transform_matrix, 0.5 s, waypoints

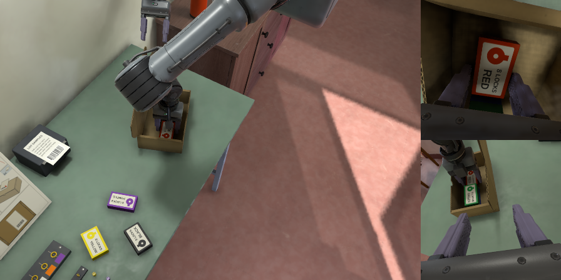R 426 115 991, -34 66 -67, 91 40 -7, 64. L 249 296 802, 0 0 -100, 91 41 0, 58. Base. Camera -156 937 1830, 20 -54 -82, -87 -49 11
right matrix: -0.223 0.914 -0.340 0.426 0.632 0.401 0.663 0.115 0.742 -0.066 -0.667 0.991; gripper: 0.064
left matrix: -0.408 0.913 0.000 0.249 0.913 0.408 0.003 0.296 0.003 0.001 -1.000 0.802; gripper: 0.058
base: 0.000 0.000 0.000

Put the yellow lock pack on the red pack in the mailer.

right matrix: -0.223 0.914 -0.339 0.426 0.632 0.401 0.664 0.115 0.742 -0.066 -0.667 0.991
left matrix: -0.440 0.898 0.002 0.247 0.898 0.440 0.002 0.302 0.001 0.003 -1.000 0.891
